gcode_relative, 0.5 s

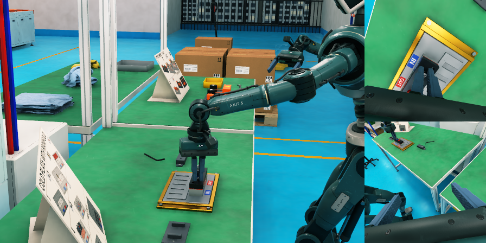R 365 -287 270, 29 77 -57, 94 -35 0, 110. L 413 635 72, 0 -1 -100, 84 54 0, 8. Base. Camera -86 1964 626, 37 -89 -26, -92 -39 2

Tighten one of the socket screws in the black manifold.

T2 G91 G1 X7.3 Y-0.3 Z-0.2 A0.2 B-0.2 C-63.0 S0.0
